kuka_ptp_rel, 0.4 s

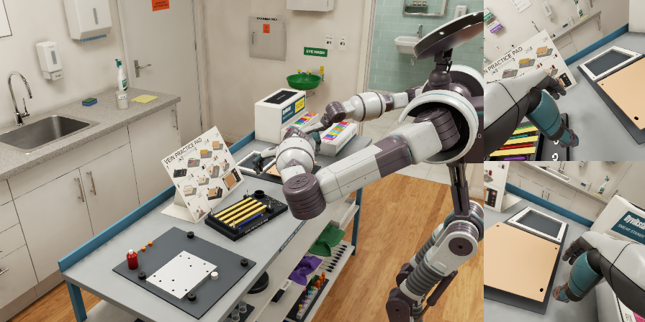R joints 63 62 -63 114 -139 61 -115, 669 -270 75, 0 16 -99, 99 -10 -1, 70, tips 22 13 153, 30 103 155, 6 103 155. L joints 76 49 -75 118 32 -72 73, 680 118 119, 8 -9 -99, -100 0 -8, 100, tips 21 3 153, 34 -118 155, 9 -118 154. Torso joints 531. Base. Camera -118 1633 1023, 48 -76 -44, -85 -52 -3

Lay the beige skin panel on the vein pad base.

R: PTP_REL {A1 -0.06, A2 -0.03, A3 -0.04, A4 -0.04, A5 -0.03, A6 -0.02, A7 0.01}
L: PTP_REL {A1 0.34, A2 -7.90, A3 0.13, A4 -3.56, A5 0.05, A6 -6.09, A7 3.59}
L: GRIP(99.8)
